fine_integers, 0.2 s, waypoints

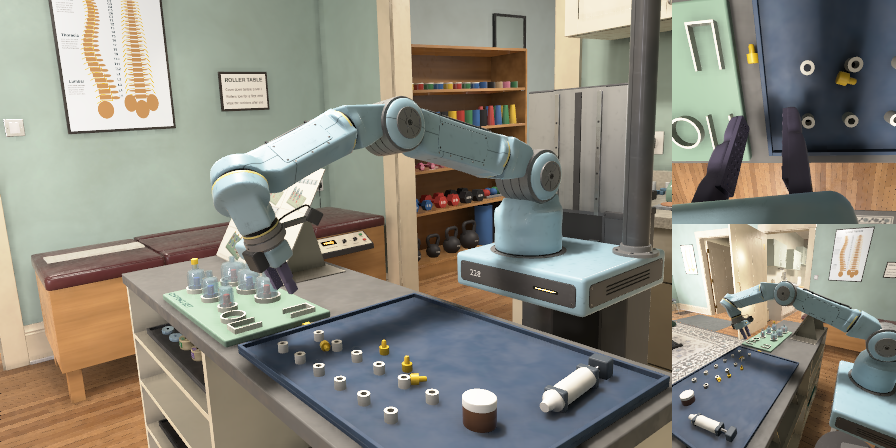R 688 -11 109, -40 -5 -92, -13 99 0, 31. Base. Camera 1108 763 373, -55 -81 -18, -82 57 -6
68840,-1143,10928,1761,-27249,374,3084,0,0,0

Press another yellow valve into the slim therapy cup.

68682,3459,9762,-1625,-28336,-264,3084,7,-13,1
